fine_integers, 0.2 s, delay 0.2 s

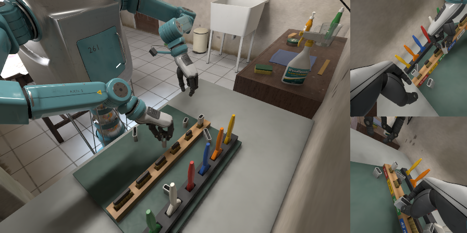R 482 -156 98, 5 4 -100, 92 38 6, 2, tips 15 35 124, 16 59 125, 6 44 65. L 474 49 157, 0 0 -100, -92 38 0, 14, tips 15 -26 124, 15 -68 125, 6 -43 74. Base. Camera 714 -502 562, -35 66 -67, 89 45 -3
48193,-15610,9766,17293,25947,946,191,1490,3488,12434,1567,5931,12515,617,4427,6527,47388,4900,15720,17425,-26128,-56,1422,1500,-2633,12380,1516,-6761,12542,615,-4350,7401,0,0,0

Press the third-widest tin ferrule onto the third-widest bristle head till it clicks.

49182,-18850,11465,20960,23041,725,0,1690,5088,11934,1853,4543,12022,617,4527,6227,47390,4902,15726,17429,-26133,-62,1428,1517,-2622,12382,1492,-6751,12540,580,-4368,7376,1,-2,0
